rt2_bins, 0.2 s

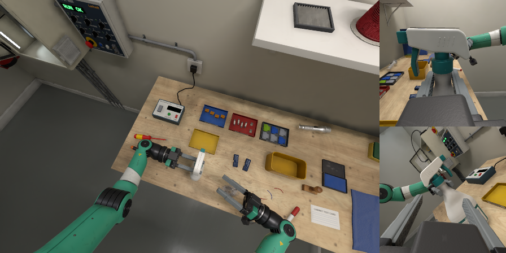R 295 -103 200, 32 95 0, 68 -23 -70, 74. L 330 -2 190, 1 -100 0, -100 -1 6, 30. Base. Camera 253 18 805, 35 12 -93, 32 -95 0

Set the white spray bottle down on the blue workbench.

0 128 128 128 128 128 128 20 128 128 128 128 127 128 255 128 128 128
